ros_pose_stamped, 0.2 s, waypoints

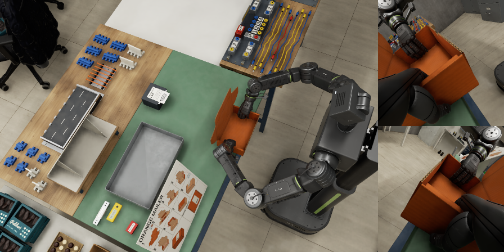R 488 -97 14, -5 6 -100, 9 99 6, 5, tips 13 25 104, 18 42 105, 3 44 104, -10 56 102, -25 66 92. L 487 127 14, -8 2 -100, -5 100 3, 5, tips 13 -31 103, 17 -47 104, 4 -49 103, -11 -49 101, -23 -49 92. Base. Camera 266 788 1853, 25 -34 -91, -90 -44 -8
right_pose: {position: {x: 0.4876, y: -0.0971, z: 0.0144}, orientation: {x: -0.042, y: -0.998, z: -0.029, w: 0.028}}
right_gripper: {position: 0.0054}
right_thumb: {thumb_x: 0.0130, thumb_y: 0.0247, thumb_z: 0.1036}
right_index: {index_x: 0.0185, index_y: 0.0416, index_z: 0.1053}
right_middle: {middle_x: 0.0033, middle_y: 0.0439, middle_z: 0.1044}
right_ring: {ring_x: -0.0099, ring_y: 0.0563, ring_z: 0.1019}
right_little: {little_x: -0.0247, little_y: 0.0657, little_z: 0.0920}
left_pose: {position: {x: 0.4867, y: 0.1273, z: 0.0137}, orientation: {x: 0.026, y: -0.999, z: -0.013, w: 0.039}}
left_gripper: {position: 0.0047}
left_thumb: {thumb_x: 0.0133, thumb_y: -0.0308, thumb_z: 0.1031}
left_index: {index_x: 0.0170, index_y: -0.0473, index_z: 0.1041}
left_middle: {middle_x: 0.0038, middle_y: -0.0489, middle_z: 0.1032}
left_ring: {ring_x: -0.0108, ring_y: -0.0492, ring_z: 0.1012}
left_little: {little_x: -0.0235, little_y: -0.0491, little_z: 0.0921}
base: {forward: 0.0000, left: 0.0000, turn_left: 0.000}

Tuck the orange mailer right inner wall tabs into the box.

right_pose: {position: {x: 0.4852, y: -0.1012, z: 0.0042}, orientation: {x: -0.030, y: -0.997, z: -0.032, w: 0.058}}
right_gripper: {position: 0.0002}
right_thumb: {thumb_x: 0.0131, thumb_y: 0.0267, thumb_z: 0.1036}
right_index: {index_x: 0.0175, index_y: 0.0396, index_z: 0.1053}
right_middle: {middle_x: 0.0033, middle_y: 0.0429, middle_z: 0.1044}
right_ring: {ring_x: -0.0099, ring_y: 0.0570, ring_z: 0.1021}
right_little: {little_x: -0.0233, little_y: 0.0658, little_z: 0.0919}
left_pose: {position: {x: 0.4859, y: 0.1289, z: 0.0073}, orientation: {x: 0.029, y: -0.998, z: -0.013, w: 0.048}}
left_gripper: {position: 0.0000}
left_thumb: {thumb_x: 0.0153, thumb_y: -0.0508, thumb_z: 0.0941}
left_index: {index_x: 0.0170, index_y: -0.0373, index_z: 0.1001}
left_middle: {middle_x: 0.0038, middle_y: -0.0469, middle_z: 0.1022}
left_ring: {ring_x: -0.0103, ring_y: -0.0475, ring_z: 0.1006}
left_little: {little_x: -0.0235, little_y: -0.0471, little_z: 0.0911}
base: {forward: 0.0001, left: 0.0000, turn_left: 0.000}
